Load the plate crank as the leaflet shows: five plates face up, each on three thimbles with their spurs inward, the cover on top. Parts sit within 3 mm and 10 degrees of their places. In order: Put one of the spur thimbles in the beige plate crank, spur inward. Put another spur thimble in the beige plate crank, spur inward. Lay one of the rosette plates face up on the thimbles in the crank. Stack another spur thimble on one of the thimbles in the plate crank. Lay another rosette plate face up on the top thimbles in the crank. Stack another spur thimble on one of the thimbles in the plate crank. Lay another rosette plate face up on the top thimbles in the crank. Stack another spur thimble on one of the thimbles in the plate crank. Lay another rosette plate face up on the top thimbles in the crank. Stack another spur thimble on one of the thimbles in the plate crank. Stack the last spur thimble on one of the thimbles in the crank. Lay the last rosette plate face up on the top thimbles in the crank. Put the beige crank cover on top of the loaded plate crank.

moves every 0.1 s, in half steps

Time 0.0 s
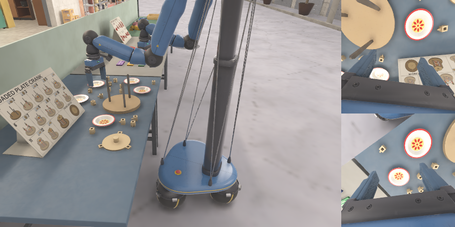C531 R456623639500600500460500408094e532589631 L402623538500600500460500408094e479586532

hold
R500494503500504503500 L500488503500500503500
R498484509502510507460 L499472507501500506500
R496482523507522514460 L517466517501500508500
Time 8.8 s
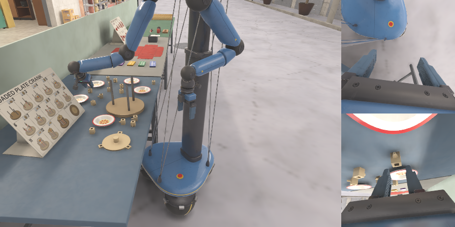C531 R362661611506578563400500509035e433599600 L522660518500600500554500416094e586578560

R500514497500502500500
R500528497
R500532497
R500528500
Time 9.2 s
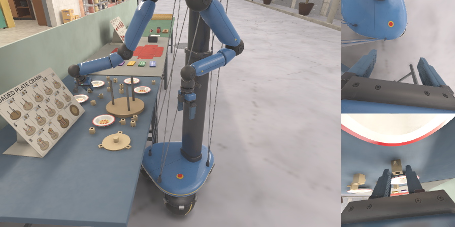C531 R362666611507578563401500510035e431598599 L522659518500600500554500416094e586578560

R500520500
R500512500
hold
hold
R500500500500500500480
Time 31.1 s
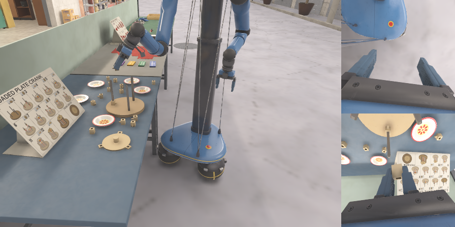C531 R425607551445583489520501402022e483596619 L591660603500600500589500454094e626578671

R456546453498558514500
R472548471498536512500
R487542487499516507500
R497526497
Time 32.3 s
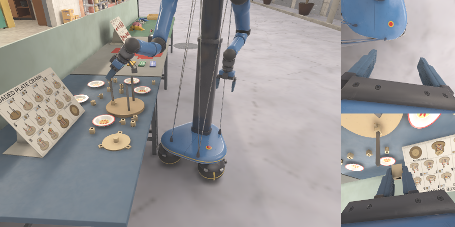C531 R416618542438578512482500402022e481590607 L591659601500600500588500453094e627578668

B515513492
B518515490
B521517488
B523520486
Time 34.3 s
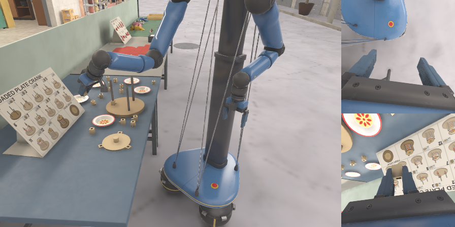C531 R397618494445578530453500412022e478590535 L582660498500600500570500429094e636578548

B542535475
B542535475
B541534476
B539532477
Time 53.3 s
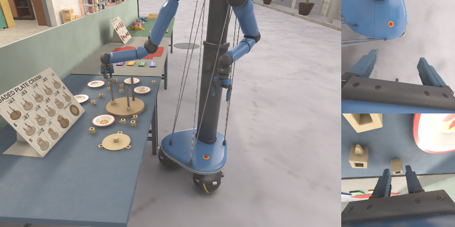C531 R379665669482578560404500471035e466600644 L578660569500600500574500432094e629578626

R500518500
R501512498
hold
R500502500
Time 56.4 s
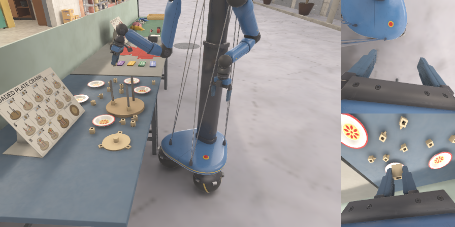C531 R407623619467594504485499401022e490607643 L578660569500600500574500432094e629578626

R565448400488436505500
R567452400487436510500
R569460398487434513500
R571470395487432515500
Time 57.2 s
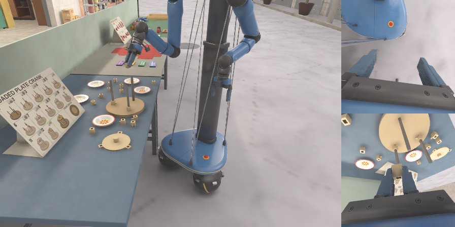C531 R438613576464582455575496434022e505608649 L578660569500600500574500432094e629578626

R542530444493462518500
R521532471495482509500
R509522489497492503500
hold
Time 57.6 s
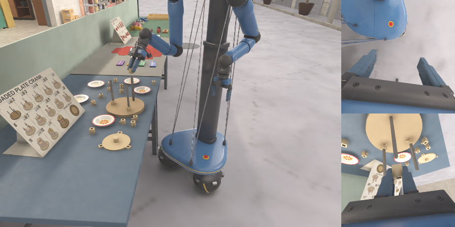C531 R442617570466578448583500445022e509608654 L578659569500600500574500432094e629578626

hold
hold
R500514500502502501500
R500526500
R500530500
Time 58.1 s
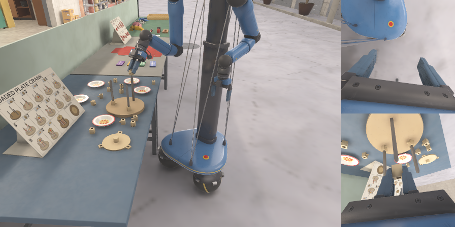C531 R442621570465578449583500444022e510608655 L578660569500600500574500432094e629578626

R500526500
R500528500
R500534500
R500552500499500502500
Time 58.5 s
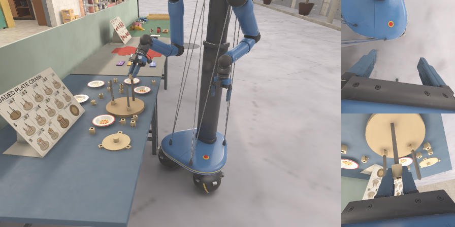C531 R442626570465578448583500444022e512607658 L578659569500600500574500432094e629578626

R500570500
R500580500
R500586500
R500588500
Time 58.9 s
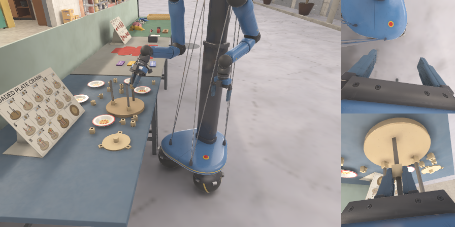C531 R442642570464578448583501444022e515607661 L578659569500600500574500432094e629578626

R500582500
R500566500
R500550500
R500534500
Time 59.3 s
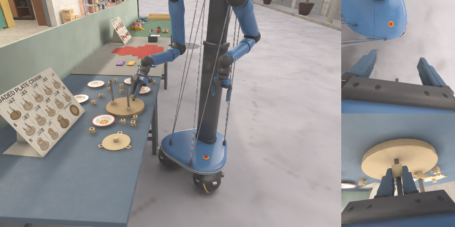C531 R442660570464578448583501444022e515607661 L578659569500600500574500432094e629578626

R500522500500500500514
R500512500500500500509
hold
hold
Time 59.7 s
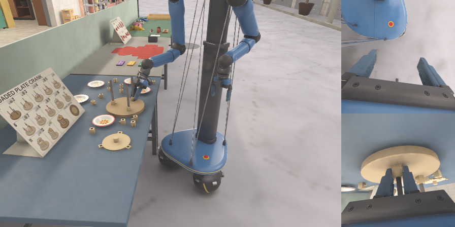C531 R442663570464578448583501444031e515607661 L578660569500600500574500432094e629578626

hold
hold
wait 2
R505484509
R513466519
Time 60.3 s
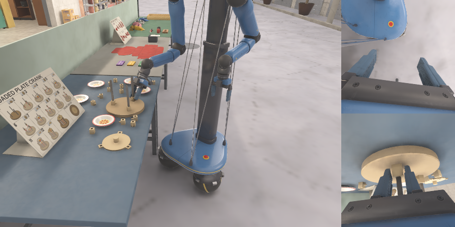C531 R442662570464578448583501444031e515607661 L578660569500600500574500432094e629578626

R520442529
R521424543506502502540
R517432577524508512540
R510452610545514521540
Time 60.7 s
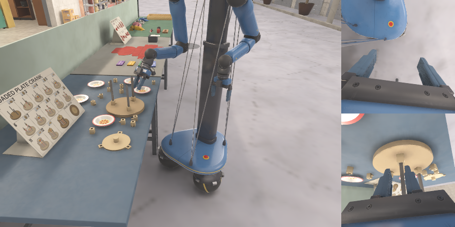C531 R447648581460580455581508442034e521604669 L578660569500600500574500432094e629578626

R501474631557518529540
R493488640561520533535
R491498643563522534500
R489506642563522534500
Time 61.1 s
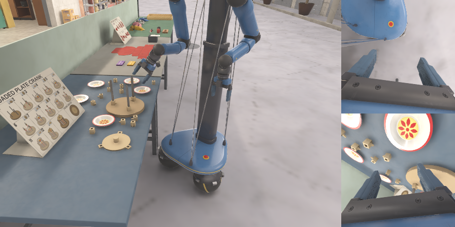C531 R446644607441580492569545444084e524600681 L578660569500600500574500432094e629578626

R487514638563522537500
R485520631565522538500
R483526618559520536500
R478530601550516531500
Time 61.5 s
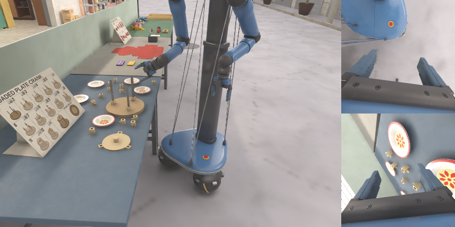C531 R443649639424551539541585468084e523598685 L578659569500600500574500432094e629578626

R479530569533510520500
R482528537516506508500
R489518514
R497506503502500501500
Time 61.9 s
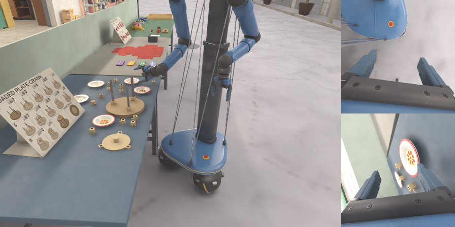C531 R439654649422537550532593480084e526600680 L578659569500600500574500432094e629578626

hold
hold
R495518503
R491532505
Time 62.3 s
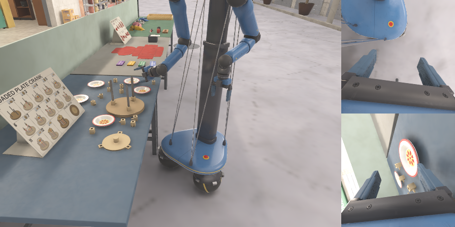C531 R439656649421537550531593480084e526600680 L578659569500600500574500432094e629578626

R489528507498500499500
R489516507
R487506510
R484502510
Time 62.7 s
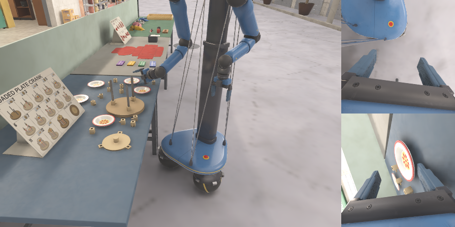C531 R436660651422538550532593480084e527601676 L578660569500600500574500432094e629578626

R485500508
R488500508
R492500506
hold
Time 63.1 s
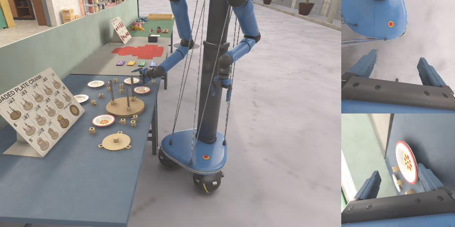C531 R434660653422538549532593480084e530601674 L578660569500600500574500432094e629578626

hold
R500500500502500501460
R500500500502500501460
R500500500500500500460
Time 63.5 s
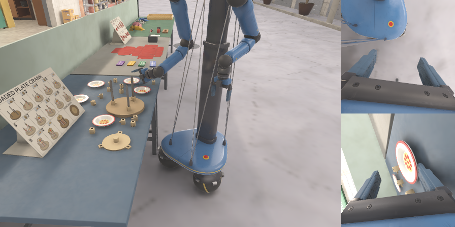C531 R434660653422537550531593480084e529601674 L578660569500600500574500432094e629578626

hold
R500500500500500500460
R500500500500500500460
R500498500500500500460
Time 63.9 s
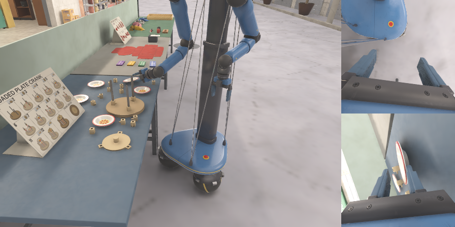C531 R434660653422537550532593480031e529601674 L578659569500600500574500432094e629578626

R500498500500500500469
hold
hold
hold
hold
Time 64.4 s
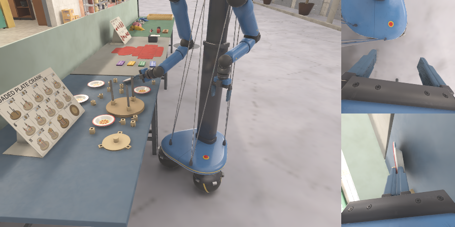C531 R434660653422538550532593480003e529601674 L578659569500600500574500432094e629578626

R500482500
R500460497
R500436484500496500500
R500418466499490502500
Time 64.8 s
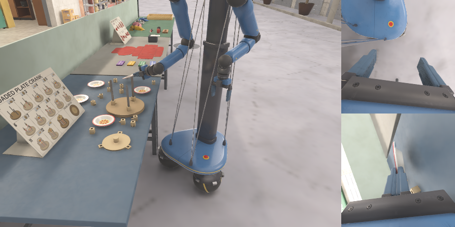C531 R434652651421538548532592480003e531599677 L578660569500600500574500432094e629578626

R503414437497482503500
R504420410497474503500
R504426394499470504500
R505432387499470507500
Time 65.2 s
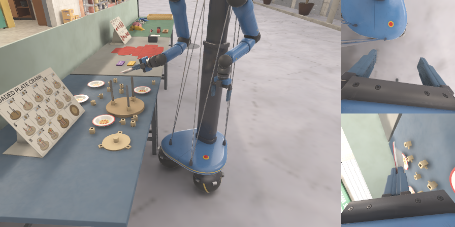C531 R435634634413538533534593484003e523599683 L578660569500600500574500432094e629578626

R508436384498470509500
R509438383500472510500
R510440381500472513500
R514446379501474514500
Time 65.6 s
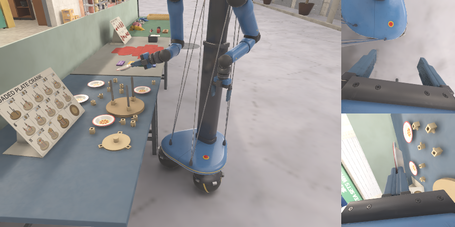C531 R437621608406531514530595490003e512603678 L578659569500600500574500432094e629578626

R514454377501474514500
R517462373501474514500
R518474372502474517500
R519486373503474518500
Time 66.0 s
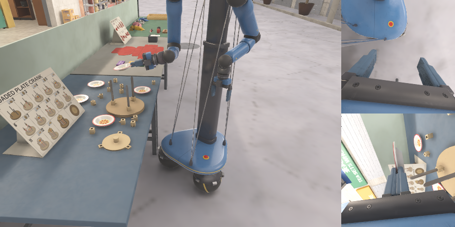C531 R441613581402521496521598497003e506607663 L578659569500600500574500432094e629578626

R519502380503476518500
R516514396504480517500
R511526431504486511500
R505530465501492506500
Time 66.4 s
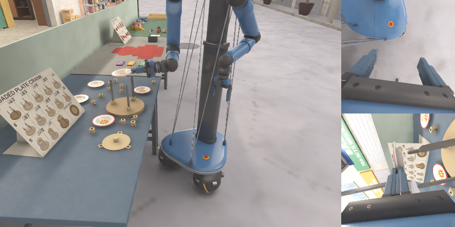C531 R444615559402510482510600502003e504608650 L578660569500600500574500432094e629578626

R502520488
R500506497
hold
hold
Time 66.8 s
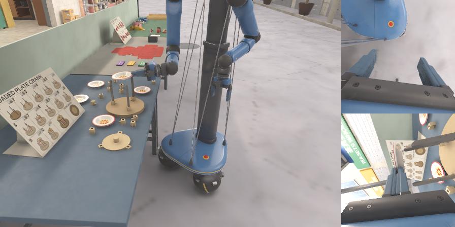C531 R444618558402509481509600501003e504608649 L578659569500600500574500432094e629578626

R499492507
R498486514
R497496519
R497508519
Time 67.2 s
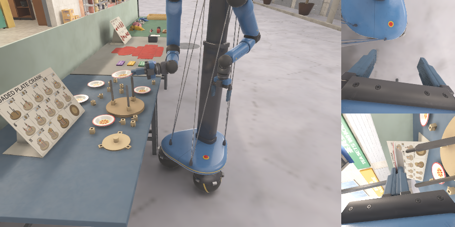C531 R444616560402509481509600502003e504608651 L578660569500600500574500432094e629578626

R498508512
hold
hold
R492488488
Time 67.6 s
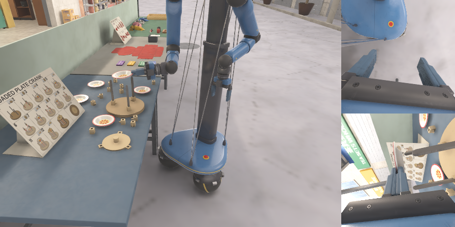C531 R444618562402509481509600501003e504608653 L578659569500600500574500432094e629578626

R481480479500500503500
R478496476
R482518477500500500500
R490516487
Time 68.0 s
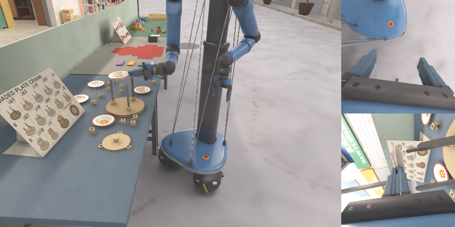C531 R440617557402508481508600502003e504608647 L578660569500600500574500432094e629578626

hold
hold
hold
hold
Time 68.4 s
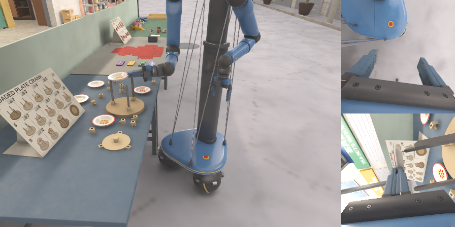C531 R439618556402509481509600502003e504608647 L578660569500600500574500432094e629578626

R500516500
R501536498500500500500
R501560498
R500578500
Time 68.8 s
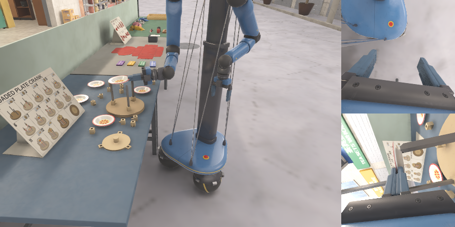C531 R440624556402509481508600502003e504608646 L578660569500600500574500432094e629578626

R500590500
R500594500
R500592500
R499584502
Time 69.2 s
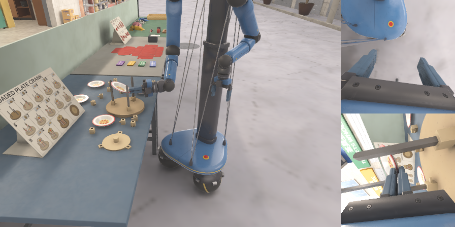C531 R440645556402507481507600502008e504608640 L578660569500600500574500432094e629578626

R496566502
R494548501
R494534501
R494524501
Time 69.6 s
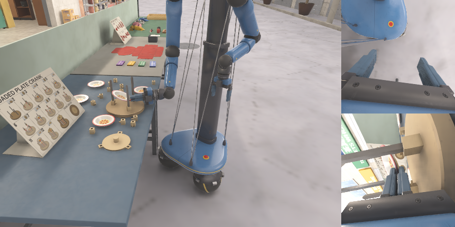C531 R440656556402507480507600502007e503607633 L578660569500600500574500432094e629578626

R493520502
R494518501
R494512501
hold
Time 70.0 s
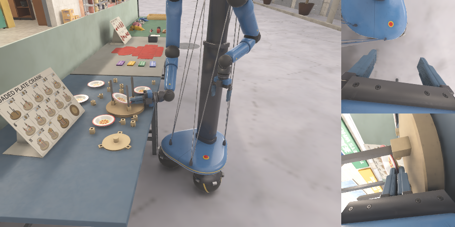C531 R440660556402507480507600502007e503606631 L578660569500600500574500432094e629578626

hold
hold
R499496504
R503490505
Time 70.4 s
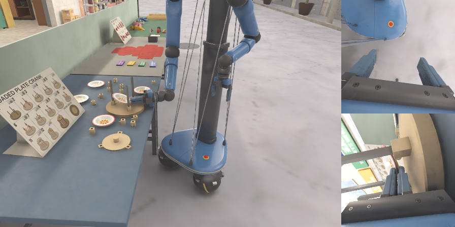C531 R441659557402508480508600502007e503606631 L578660569500600500574500432094e629578626

R506486505
R506486502
R506486502
R505484504
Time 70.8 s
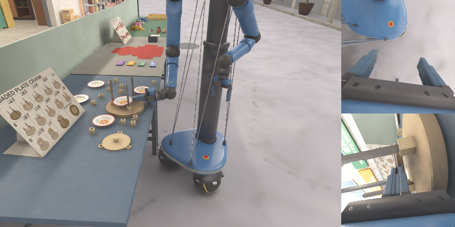C531 R443657557402508481508600502003e503607634 L578660569500600500574500432094e629578626

R505484504
R506482502
R509482502
R509484502
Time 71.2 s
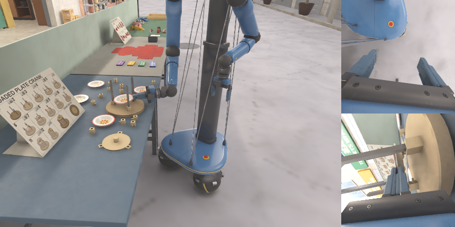C531 R444654558402509481509600502003e504607638 L578659569500600500574500432094e629578626

R506490502
R502496501
hold
hold
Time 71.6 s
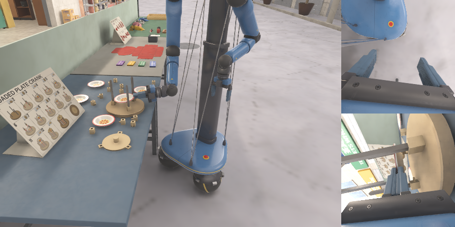C531 R445653558402509481509600502003e504608639 L578660569500600500574500432094e629578626

R500500500 L500496500
Re501488493 L500490500e500490500
Re499476486 L500480500e500478500
Re499468479 L500474500e500472500
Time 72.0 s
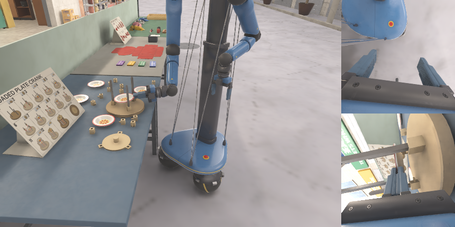C531 R445653558402509481509600502003e504605637 L578656569500600500574500432094e629575626

Re499466479 L500472500e500470500
Re499468479 L500472500e500472500
R500498500e498474483 L500478500e500478500
Re499486492 L500486500e500486500
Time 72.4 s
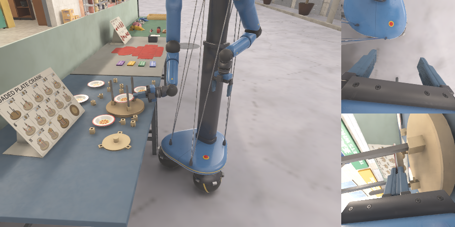C531 R445653558402509481509600502003e504598633 L578651569500600500574500432094e629570626

hold
hold
hold
hold
R502504504
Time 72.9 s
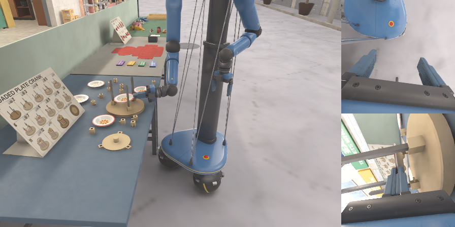C531 R445653558402509481509600502003e504598632 L578651569500600500574500432094e629569626

R502510507
R502514504
R502516501
R500516500
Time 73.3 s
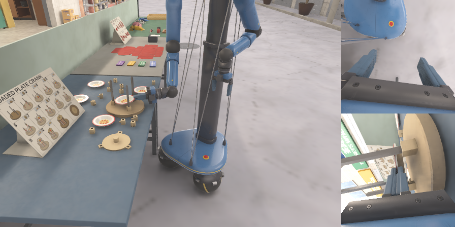C531 R445656559402509481509600501003e504598630 L578651569500600500574500432094e629569626

R500516500
R500516500
R499514502
R500508500
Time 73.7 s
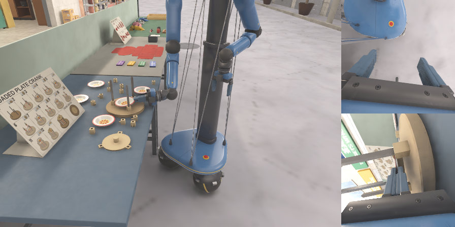C531 R445659559402509481509600502003e504597626 L578651569500600500574500432094e629569626

hold
hold
hold
R500500503500500500523
hold
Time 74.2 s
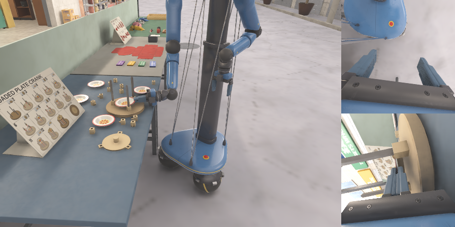C531 R445660559402509481509600502003e504596625 L578651569500600500574500432094e629569626

hold
hold
hold
hold
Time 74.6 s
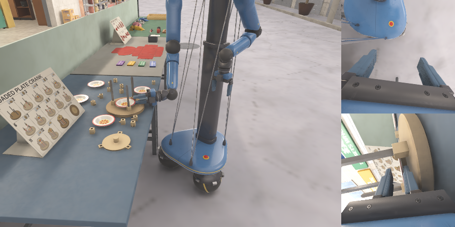C531 R445660559402509481509600502026e504596626 L578651569500600500574500432094e629569626

hold
hold
R510498500
R526498503
R538496516502500494500
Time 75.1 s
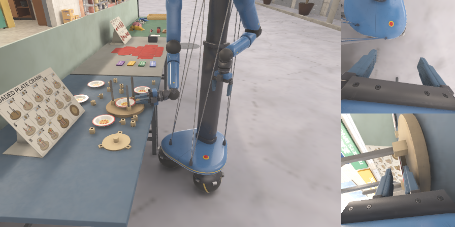C531 R449659560402509481509600502026e504597626 L578651569500600500574500432094e629569626

R541490532506500487500 L502500501
R531486547508500478509
R508486556508500468500
R490486559511500462500
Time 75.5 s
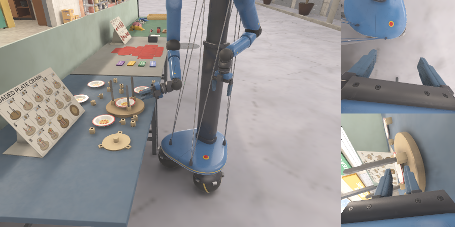C531 R453657571406530482529595508035e504599647 L578651569500600500574500432094e629569626

R480486559512500461500
R466486563509498458500
R451488571506498453500
R446488572503498453500
